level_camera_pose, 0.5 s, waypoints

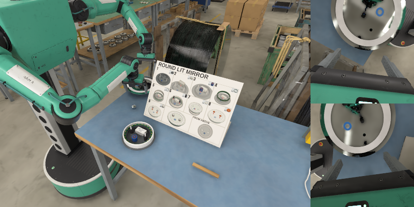R -127 623 887, 6 96 26, 98 0 -22, 110. L -78 617 1099, -5 97 -25, -98 0 20, 110. Base. Camera 686, -1 63 77, 100 2 0
R468656472506596526598500478110 L480654525495597475402500520110 B500500500

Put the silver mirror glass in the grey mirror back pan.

R468658472506596526597500477110 L480657523495597476402500520110
